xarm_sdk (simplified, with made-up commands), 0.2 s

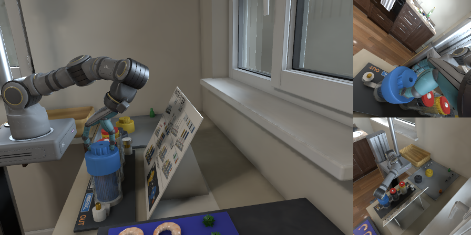R 363 -330 177, 0 0 -100, -97 26 0, 46, tips 14 10 105, 17 68 105, 3 68 105. Base. Camera 484 -1009 449, 12 95 -29, 99 -14 -5
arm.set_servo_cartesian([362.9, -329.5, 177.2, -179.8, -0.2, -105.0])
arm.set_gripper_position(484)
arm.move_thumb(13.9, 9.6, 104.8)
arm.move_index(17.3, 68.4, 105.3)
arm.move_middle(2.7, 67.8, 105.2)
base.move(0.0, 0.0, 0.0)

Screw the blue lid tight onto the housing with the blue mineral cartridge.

arm.set_servo_cartesian([363.1, -328.9, 176.9, -180.0, 0.0, -104.8])
arm.set_gripper_position(524)
arm.move_thumb(14.1, 7.5, 104.9)
arm.move_index(17.5, 70.4, 105.6)
arm.move_middle(2.6, 70.7, 105.7)
